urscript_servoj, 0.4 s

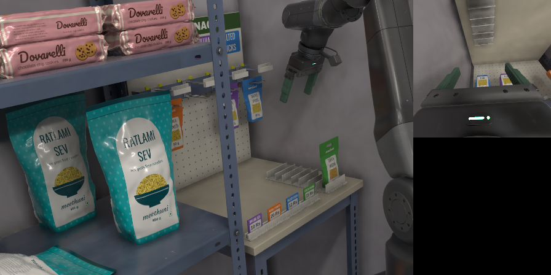R joints 9 28 65 12 67 -33, 641 -114 261, 36 14 -92, -35 94 0, 106. Torso joints 332. Base. Camera -539 658 547, 89 -36 -27, -40 -91 -10
servoj([0.1602, 0.4933, 1.1429, 0.2137, 1.1608, -0.5703])
rq_move(10)
set_torso([0.332])
set_base([0.000, 0.000, 0.0000])

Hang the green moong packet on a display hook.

servoj([0.2397, 0.3763, 1.4312, 0.2544, 1.0231, -0.6967])
set_base([0.000, 0.000, -0.0005])
